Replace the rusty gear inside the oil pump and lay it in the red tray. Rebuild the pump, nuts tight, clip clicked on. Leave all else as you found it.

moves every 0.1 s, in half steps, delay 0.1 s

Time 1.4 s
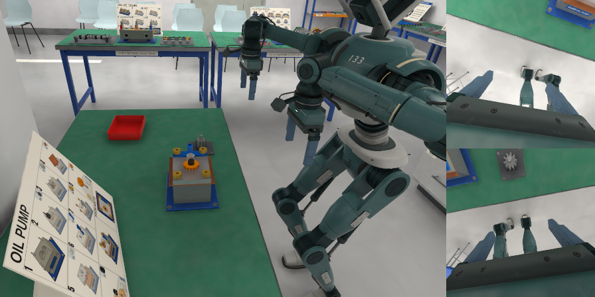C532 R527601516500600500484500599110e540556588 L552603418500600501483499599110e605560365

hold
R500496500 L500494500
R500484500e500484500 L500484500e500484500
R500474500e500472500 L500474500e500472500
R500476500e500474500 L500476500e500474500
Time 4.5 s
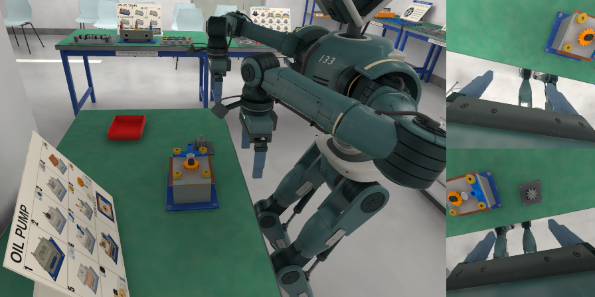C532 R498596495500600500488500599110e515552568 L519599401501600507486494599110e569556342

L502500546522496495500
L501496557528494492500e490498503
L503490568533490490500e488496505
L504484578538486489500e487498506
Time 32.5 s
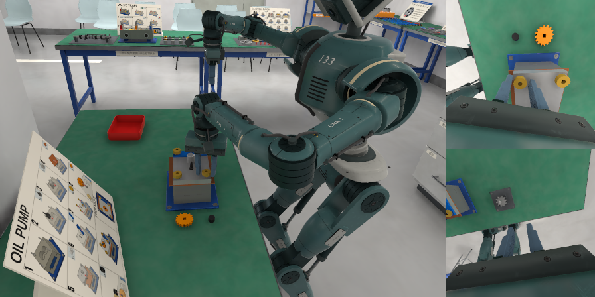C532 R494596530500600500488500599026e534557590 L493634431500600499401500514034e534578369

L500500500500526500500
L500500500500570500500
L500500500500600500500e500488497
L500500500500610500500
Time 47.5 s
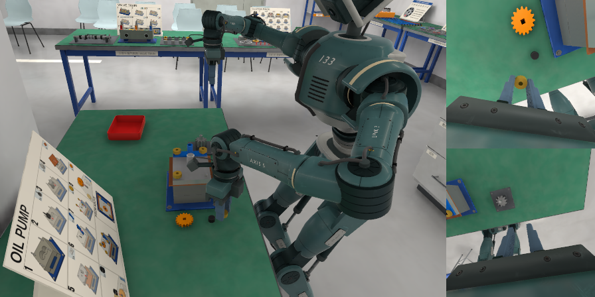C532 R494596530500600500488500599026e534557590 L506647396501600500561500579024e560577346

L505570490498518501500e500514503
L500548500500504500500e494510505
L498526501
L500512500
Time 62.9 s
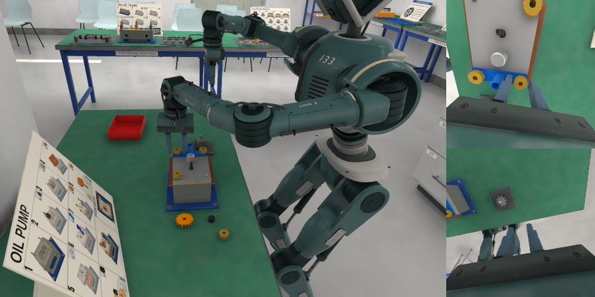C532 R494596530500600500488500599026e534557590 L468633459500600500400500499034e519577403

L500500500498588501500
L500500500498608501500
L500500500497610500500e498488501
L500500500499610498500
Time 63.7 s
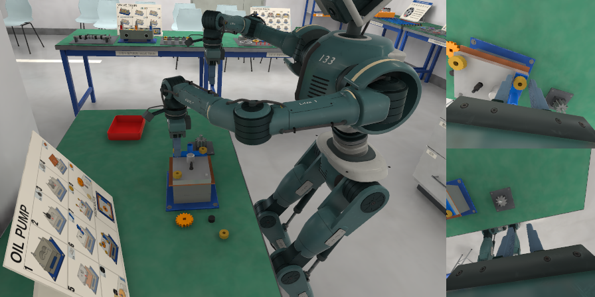C532 R494596530500600500488500599026e534557590 L468633459500600500498500600034e519575403

L500500500499612498500
L500500500499612498500
L500500500500610500500e499490498
L500500500498610501500
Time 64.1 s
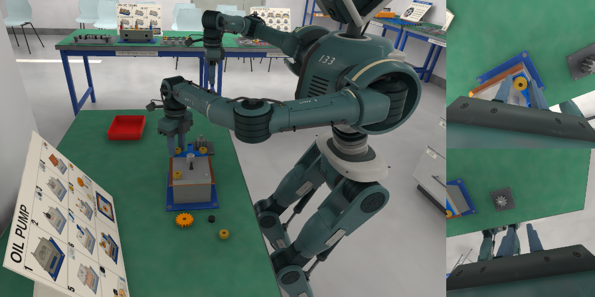C532 R494596530500600500488500599026e534557590 L468633459500600500573500568034e519574403

L500498500498610501500
L501500502500612500500
L500500500500612500500
L500500500498610501500e500492497
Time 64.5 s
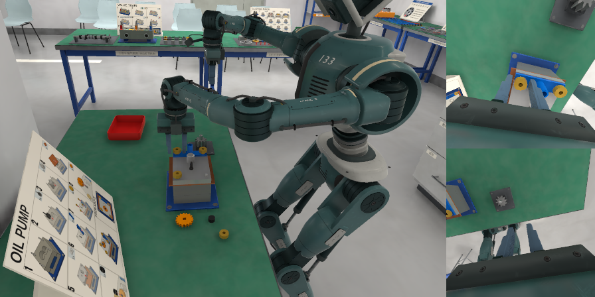C532 R494596530500600500488500599026e534557590 L468633459500600500598500482034e519574403

L500500500498610501500
L500500500497612500500
L500500500497610500500
L500500500500612500500e498494501
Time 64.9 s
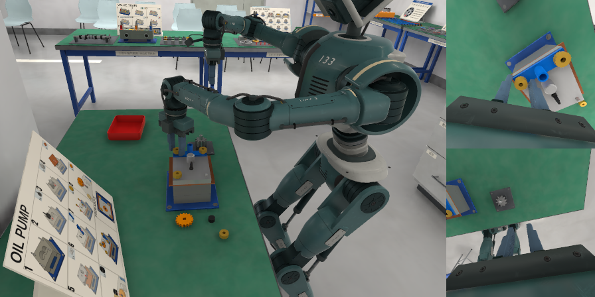C532 R494596530500600500488500599026e534557590 L469633459500600499562500421034e519573403

L500500500500612500500
L499500498500612500500
L500502500500602500500
L500500500498566501500
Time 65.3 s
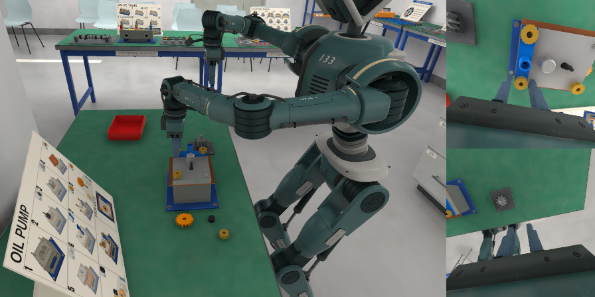C532 R494596530500600500488500599026e534557590 L468633459500600500485500401034e519572403

hold
hold
hold
L500500500500500500465
hold
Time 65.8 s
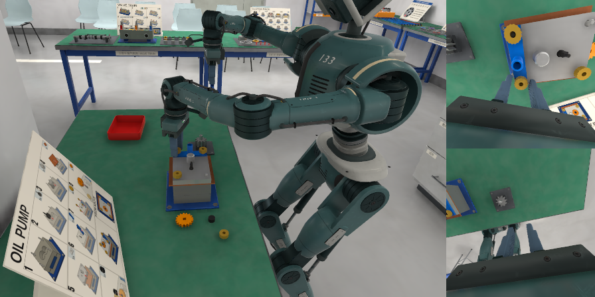C532 R494596530500600500488500599026e534557590 L468633459500600500475499403034e519572403

hold
hold
hold
hold
L500500500502474499500e497492503
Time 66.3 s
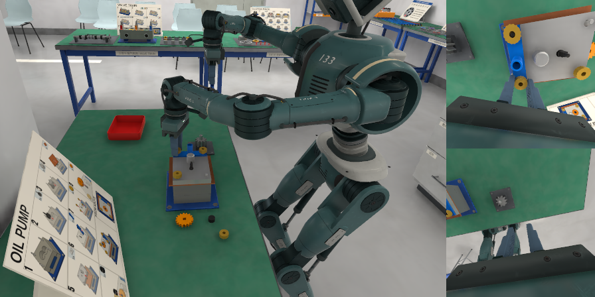C532 R494596530500600500488500599026e534557590 L468633459500600499475499403024e519572403

L500500500502430499500
L501500502502400499500
L500500503503390500500
L500500503503390500500
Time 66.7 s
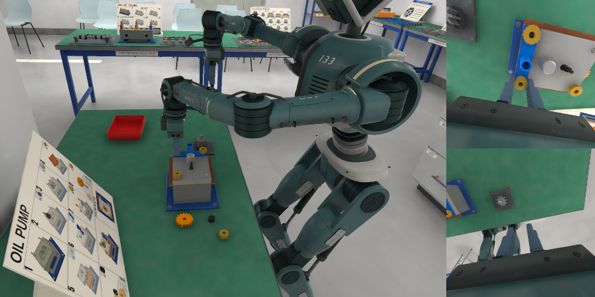C532 R494596530500600500488500599026e534557590 L468633459500600499538499408024e519572403

L500500503503390500500e498500501
L500500503503390500500
L500500503503390500500
L500500503501390502500
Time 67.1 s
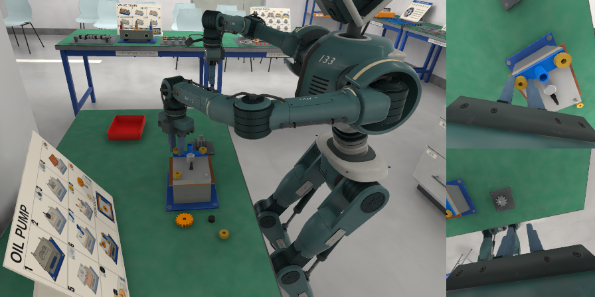C532 R494596530500600500488500599026e534557590 L469633459501600499590499457024e519573403

L500500503501390502500e500500500
L500500503503390503500
L500500503503390503500
L498500501503388500500e502502496
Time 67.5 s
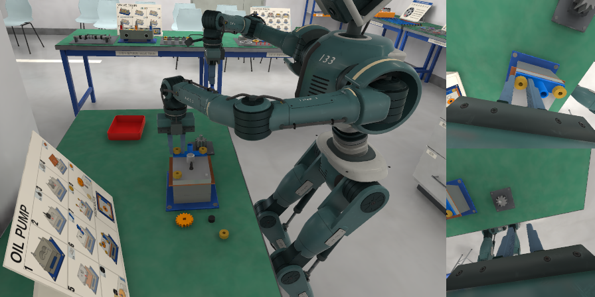C532 R494596529500600500488500599026e534557590 L469633459500600499588500547024e519574403

L498500501503390500500
L498500501501390502500
L498500501501388502500
L498500501503388500500e498502501
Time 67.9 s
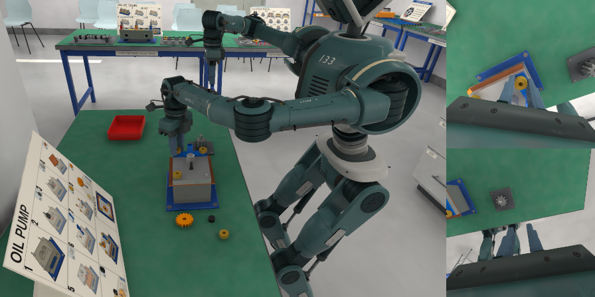C532 R494596530500600500488500599026e534557590 L469633459500600499535501594024e519575403

L498500501503388500500
L498500501501390502500
L498500501501390502500
L498500501503390500500e498502501
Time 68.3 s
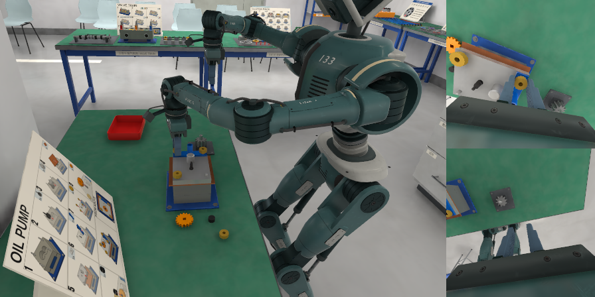C532 R494596530500600500488500599026e534557590 L469633459500600499454501589024e519576403

L498500501503388500500
L498500501501388502500
L498500501501390502500
L498500501501414502500
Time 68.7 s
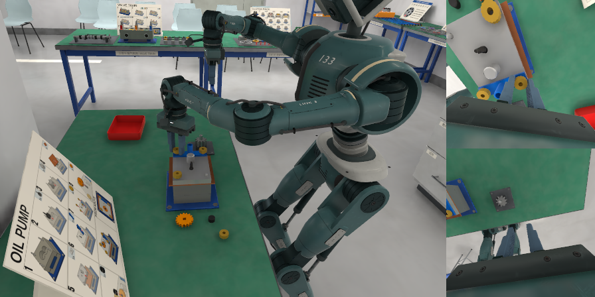C532 R494596530500600500488500599026e534557590 L469633459501600499403501526024e519577404

L498500501501458502500
hold
hold
L498500501501500502510
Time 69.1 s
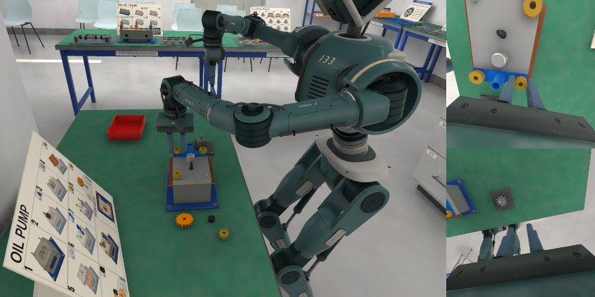C532 R494596529500600500488500599026e534557590 L469633459501600499400501497024e519578404

hold
hold
hold
L502500499500508500500
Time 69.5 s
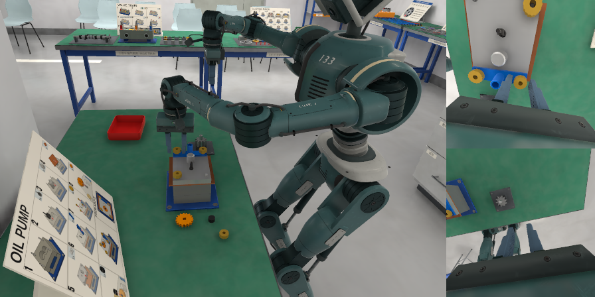C532 R494596530500600500488500599026e534557590 L468633459500600500400500497034e519578404

L502500499500548500500e499490496
L500500500498588501500
L497500500498606501500
L500500500500610500500
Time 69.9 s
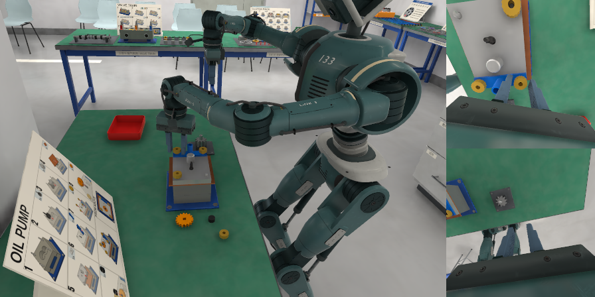C532 R494596530500600500488500599026e534557590 L468633459500600500408500540034e519576403

L500500500500612500500e497490500
L500500500497610500500
L500498500498610501500
L500500500500610500500
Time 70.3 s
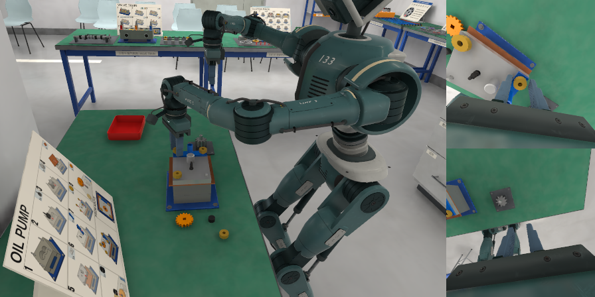C532 R494596530500600500488500599026e534557590 L468633459500600499468500595034e519575403

L500500500499612498500e502492499
L500500500497612500500
L500500500498610501500
L500500500500610500500
